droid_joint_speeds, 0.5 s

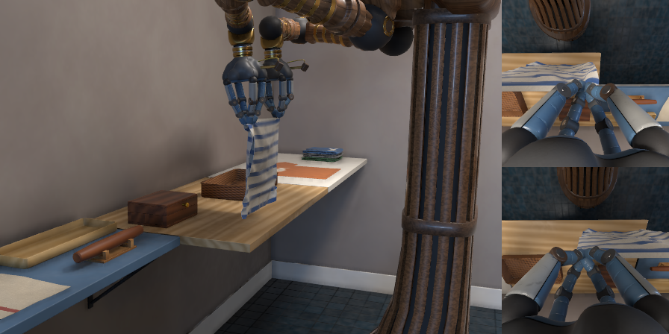R joints 32 95 -90 131 100 -86 53, 435 -25 362, -10 0 -99, 70 71 -7, 0, tips 0 -11 178, 10 -1 179, -2 2 173, -14 1 180. L joints 66 101 -92 139 102 -82 27, 436 249 361, -10 0 -99, -70 71 7, 0, tips 0 9 180, 11 2 182, -1 -9 183, -11 -1 183. Torso joints 464. Base. Camera -209 1913 494, 35 -92 -16, -93 -36 1

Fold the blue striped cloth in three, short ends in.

[0.00, 0.00, 0.00, 0.00, 0.00, 0.00, 0.00, 1.00, 0.000, 0.000, 0.000, 0.000, 0.000, 0.000, 0.000, 0.000, 0.000, 0.000, 0.000, 0.000, 0.00, 0.00, 0.00, 0.00, 0.00, 0.00, 0.00, 1.00, 0.000, 0.000, 0.000, 0.000, 0.000, 0.000, 0.000, 0.000, 0.000, 0.000, 0.000, 0.000, 0.000, 0.000, 0.000, 0.000]
